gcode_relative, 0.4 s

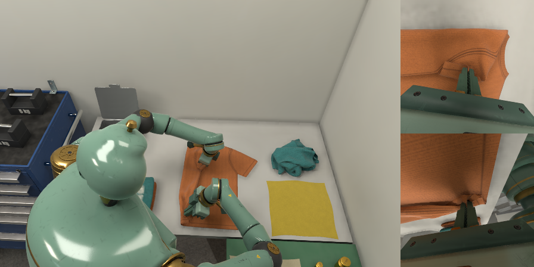R 337 57 25, -40 41 -82, -72 -69 1, 3. L 570 196 23, 9 34 -94, 91 35 22, 3. Base. Camera -35 -414 1131, 47 49 -74, 72 -70 -1

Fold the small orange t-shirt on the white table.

T1 G91 G1 X-6.6 Y5.5 Z0.0 A0.0 B0.0 C0.0 S0.6
T2 G91 G1 X-3.3 Y4.3 Z-1.2 A0.0 B0.0 C0.0 S0.3
